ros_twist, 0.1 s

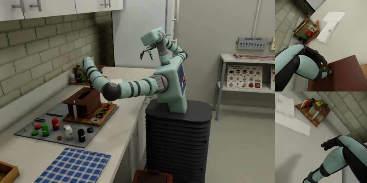R 326 -392 193, 0 0 -100, 100 0 0, 81, tips 13 -10 103, 18 89 104, 3 90 105. L 526 236 142, 0 0 -100, -47 88 0, 11, tips 19 -26 104, 20 -51 105, 4 -50 105. Base. Camera -150 1392 640, 28 -88 -38, -95 -30 -1

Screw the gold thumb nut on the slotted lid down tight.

right_twist: {linear: {x: 0.000, y: 0.000, z: 0.000}, angular: {x: 0.00, y: 0.00, z: 0.00}}
right_gripper: {position: 0.081}
right_thumb: {thumb_x: 0.000, thumb_y: 0.000, thumb_z: 0.000}
right_index: {index_x: 0.000, index_y: 0.000, index_z: 0.000}
right_middle: {middle_x: 0.000, middle_y: 0.000, middle_z: 0.000}
left_twist: {linear: {x: 0.000, y: 0.000, z: 0.000}, angular: {x: -0.01, y: 0.01, z: -0.68}}
left_gripper: {position: 0.000}
left_thumb: {thumb_x: -0.013, thumb_y: 0.005, thumb_z: -0.001}
left_index: {index_x: 0.000, index_y: 0.000, index_z: 0.000}
left_middle: {middle_x: 0.000, middle_y: 0.000, middle_z: 0.000}
cmd_vel: {linear: {x: 0.000, y: 0.000}, angular: {z: 0.00}}
